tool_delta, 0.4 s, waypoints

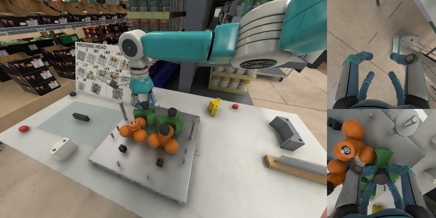R -78 284 340, 0 100 -1, 46 1 89, 31, tips 0 -22 122, 22 0 122, 0 22 122, -22 0 122. L -464 208 -84, 0 100 1, 39 -1 92, 54, tips 0 34 123, 33 0 123, 0 -34 123, -33 0 123. Base. Head -25 42. Camera 1222, 0 67 74, 100 0 0

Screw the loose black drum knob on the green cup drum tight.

R504500498499501570484t500508497i487499494m501486494r516499493 L501500500500500500501t500499500i500500500m500500500r500500500 B500500500 E500500
